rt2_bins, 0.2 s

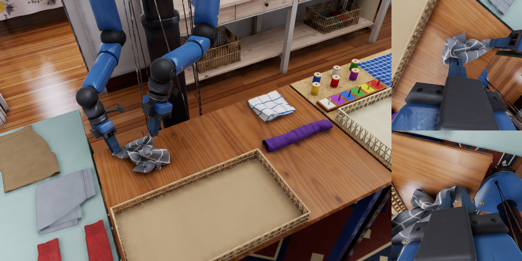R 396 -258 21, 30 21 -93, -76 -53 -37, 24. L 468 -96 142, 21 -30 -93, -81 -59 1, 2. Base. Camera 1243 -29 872, -71 7 -70, 17 98 -7

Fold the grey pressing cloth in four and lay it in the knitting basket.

0 127 127 129 137 113 128 189 128 128 128 128 128 128 252 128 128 128
